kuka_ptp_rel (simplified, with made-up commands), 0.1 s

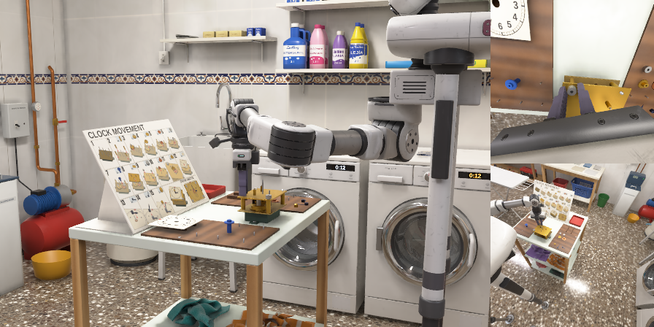R joints -67 92 80 123 83 97 107, 640 38 81, 0 0 -100, 29 -96 0, 21. Torso joints 623. Base. Camera 53 1456 403, 37 -91 -16, -93 -38 0

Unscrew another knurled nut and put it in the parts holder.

PTP_REL {A1 0.21, A2 -0.57, A3 -0.23, A4 -0.13, A5 0.22, A6 0.53, A7 12.56}
